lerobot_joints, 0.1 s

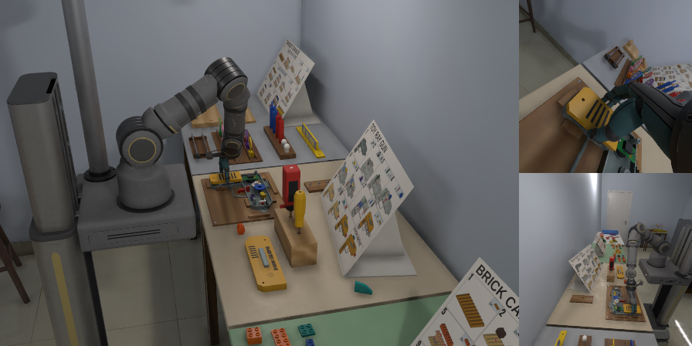R joints -7 56 38 111 40 3 -104, 318 348 42, -1 0 -100, 1 100 0, 51, tips 12 7 104, 21 71 106, 5 71 105. Torso joints 583. Base. Camera 92 -1269 901, 18 87 -46, 98 -21 -1
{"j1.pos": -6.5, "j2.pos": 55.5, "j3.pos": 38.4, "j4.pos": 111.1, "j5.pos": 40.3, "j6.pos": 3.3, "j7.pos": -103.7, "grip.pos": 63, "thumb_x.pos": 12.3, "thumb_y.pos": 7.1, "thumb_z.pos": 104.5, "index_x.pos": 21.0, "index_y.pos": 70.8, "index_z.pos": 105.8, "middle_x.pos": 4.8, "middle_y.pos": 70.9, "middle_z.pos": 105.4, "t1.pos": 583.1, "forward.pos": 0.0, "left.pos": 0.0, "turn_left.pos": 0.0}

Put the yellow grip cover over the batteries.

{"j1.pos": -7.6, "j2.pos": 55.8, "j3.pos": 37.4, "j4.pos": 110.4, "j5.pos": 40.5, "j6.pos": 3.8, "j7.pos": -103.3, "grip.pos": 45, "thumb_x.pos": 13.7, "thumb_y.pos": 21.6, "thumb_z.pos": 103.5, "index_x.pos": 20.6, "index_y.pos": 63.8, "index_z.pos": 105.6, "middle_x.pos": 5.4, "middle_y.pos": 63.4, "middle_z.pos": 104.4, "t1.pos": 583.1, "forward.pos": -0.1, "left.pos": 0.0, "turn_left.pos": 0.0}
